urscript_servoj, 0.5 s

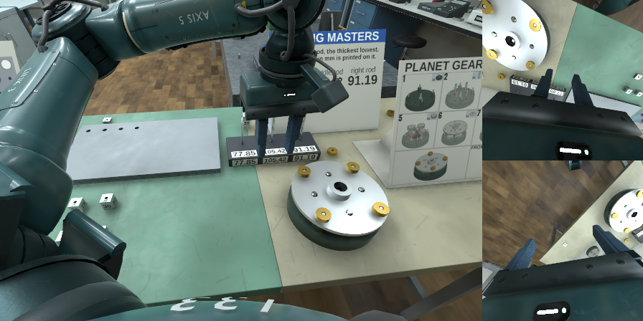R joints -15 134 37 101 -46 94 -147, 382 -291 334, 0 0 -100, 0 100 0, 110. L joints 102 42 -80 115 -75 102 -63, 383 142 207, 1 0 -100, -67 74 0, 38. Torso joints 379. Base. Head 30 43. Camera 101 42 452, 63 37 -69, 51 -86 0
servoj([-0.2683, 2.3416, 0.6447, 1.7620, -0.7951, 1.6430, -2.5605]) # right
rq_move(0) # right
servoj([1.7721, 0.7253, -1.3989, 2.0000, -1.3075, 1.7823, -1.0930]) # left
rq_move(167) # left
set_torso([0.379])
set_base([0.000, 0.000, 0.0000])
set_head([0.5323, 0.7555])

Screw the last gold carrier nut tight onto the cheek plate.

halt
